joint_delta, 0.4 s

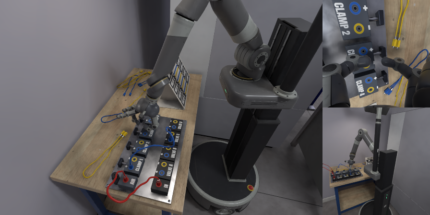R joints -20 36 1 119 -44 6 80, 584 184 90, 35 7 -94, 89 -34 30, 21, tips 0 -24 158, 30 122 159, 0 21 160, -30 125 157. Torso joints 867. Base. Camera 430 793 747, 6 -76 -65, -100 -6 -2

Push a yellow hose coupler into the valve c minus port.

R589606592274591788251501t500500500i500503497m500501500r500500500 B500500500
